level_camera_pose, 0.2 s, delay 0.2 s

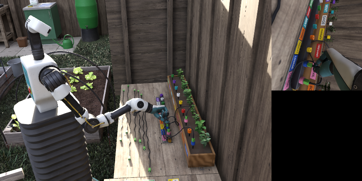R 142 979 1419, 62 64 -44, 58 0 81, 0, tips 14 39 124, 16 53 126, 7 45 63, -11 43 56, -22 42 51. Base. Camera 1066, -3 47 88, 100 6 0
R535745605562564456558500581000t500500500i500500500m500500500r500500500l500500500 B500500500

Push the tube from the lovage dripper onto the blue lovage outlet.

R535744605563564456558500581001t502494500i499508500m500501507r500499505l501498504
